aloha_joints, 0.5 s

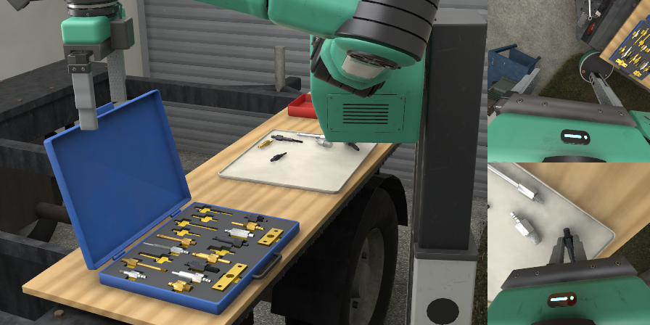R joints 72 108 -139 84 -68 24 -156, 81 -777 26, 2 -5 -100, -90 -44 0, 18. L joints 24 111 -6 106 114 -102 13, 389 557 551, 0 0 -100, 0 -100 0, 110. Torso joints 861. Base. Camera 64 1437 827, 15 -92 -37, -99 -15 -4
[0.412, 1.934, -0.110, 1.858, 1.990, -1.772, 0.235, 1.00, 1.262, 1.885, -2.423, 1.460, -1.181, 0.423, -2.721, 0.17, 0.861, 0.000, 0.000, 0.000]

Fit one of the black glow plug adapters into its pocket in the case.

[0.412, 1.932, -0.112, 1.859, 1.988, -1.771, 0.235, 1.00, 1.023, 1.972, -2.122, 1.694, -1.461, 0.480, -2.227, 0.00, 0.862, 0.000, 0.000, 0.000]
